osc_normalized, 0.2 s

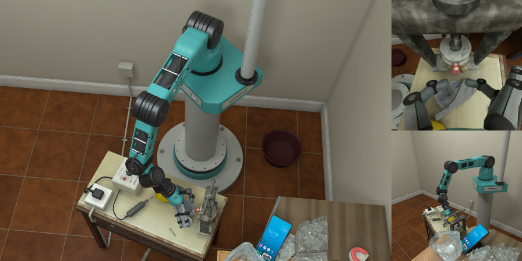R 387 379 652, -37 59 -72, 81 59 7, 25, tips 0 -20 107, 19 86 108, 0 19 109, -19 86 109. Camera 840 884 2391, -34 -38 -86, -77 64 2

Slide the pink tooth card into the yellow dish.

[0.000, 0.000, 0.000, 0.000, 0.000, 0.000, 0.54, 0.000, 0.000, 0.000, 0.000, 0.000, 0.000, 0.000, 0.000, 0.000, 0.000, 0.000, 0.000]
